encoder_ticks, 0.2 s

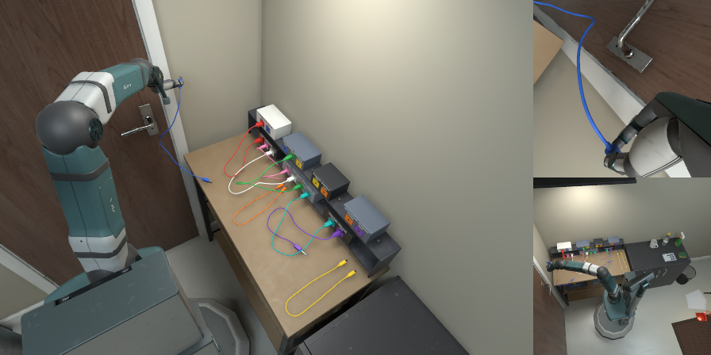R joints 31 13 97 17 -105, 588 -363 386, 32 -87 -37, 70 48 -53, 1, tips 15 34 125, 16 56 126, 7 45 63. Torso joints 619. Base. Camera -367 -145 977, 55 -35 -76, -51 -86 3
2403,2198,3155,2246,851,1,15,34,125,16,56,126,7,45,63,619,0,0,2048

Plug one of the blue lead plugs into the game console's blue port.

2407,2200,3145,2257,858,0,18,58,116,21,33,116,7,45,63,619,0,0,2048
